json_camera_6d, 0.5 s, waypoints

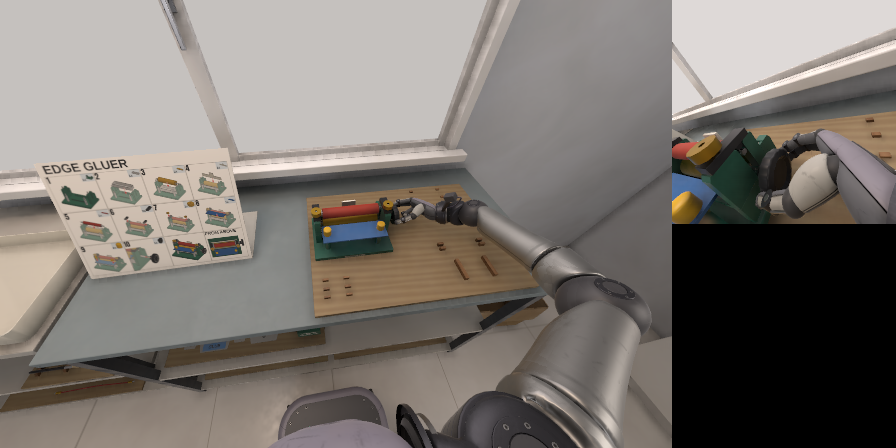R 175 -27 669, -91 40 13, -16 -62 77, 48, tips 12 9 105, 20 69 105, 5 70 105, -9 36 47. Base. Head -8 49. Camera 1331, 0 -66 -75
{"arm": {"position": [0.175, -0.027, 0.669], "rotation": [-0.387, -0.676, -0.627, -0.157, -0.622, 0.767], "gripper": 0.048, "thumb": [0.012, 0.009, 0.105], "index": [0.020, 0.069, 0.105], "middle": [0.005, 0.070, 0.105], "ring": [-0.009, 0.036, 0.047]}, "base": [0.000, 0.000, 0.000], "head": [-0.148, 0.849]}

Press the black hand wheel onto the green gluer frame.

{"arm": {"position": [0.178, -0.028, 0.668], "rotation": [-0.385, -0.675, -0.629, -0.162, -0.622, 0.766], "gripper": 0.033, "thumb": [0.019, 0.053, 0.088], "index": [0.018, 0.048, 0.101], "middle": [0.004, 0.047, 0.099], "ring": [-0.008, 0.036, 0.047]}, "base": [0.000, 0.000, 0.001], "head": [-0.148, 0.848]}
